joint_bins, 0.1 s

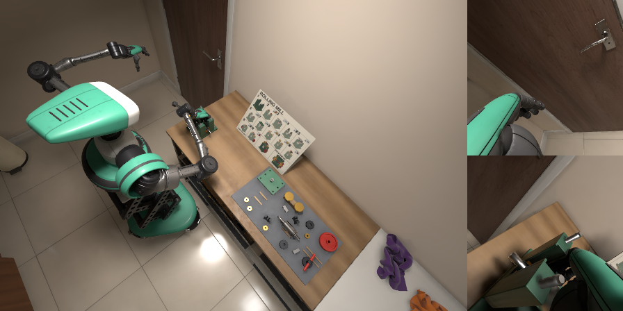R joints 62 14 -73 100 26 -93 60, 472 51 60, 0 -14 -99, 98 19 -3, 57, tips 15 12 124, 21 87 125, 4 81 125, -12 81 121, -27 82 109. L joints 77 116 -62 131 66 -63 55, 383 484 258, 18 11 -98, -85 -48 -21, 96, tips 15 12 123, 21 -106 124, 4 -106 125, -13 -107 122, -28 -104 102. Torso joints 307. Base. Camera 42 -647 1187, 35 31 -88, 76 -64 7

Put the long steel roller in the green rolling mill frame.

129 128 129 128 129 127 128 149 128 128 128 128 128 128 128 128 128 128 128 128 128 128 128 128 128 128 128 128 128 128 255 128 128 128 128 128 128 128 128 128 128 128 128 128 128 128 128 128 128 128
